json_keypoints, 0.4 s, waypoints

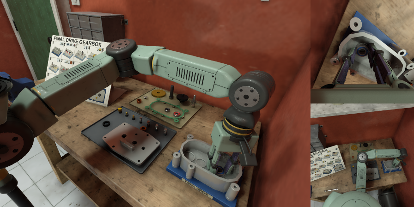R 711 -217 47, 0 0 -100, -88 47 0, 34. Base. Camera 410 -372 432, 40 74 -54, 89 -46 4
{"arm": {"points": [710.8, -216.6, 167.0, 734.7, -229.1, 47.0, 687.1, -204.0, 46.9]}, "base": [0.0, 0.0, 0.000]}

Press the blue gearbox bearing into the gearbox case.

{"arm": {"points": [713.2, -216.1, 163.4, 732.8, -226.7, 43.3, 692.3, -205.3, 43.5]}, "base": [-0.1, 0.0, 0.000]}
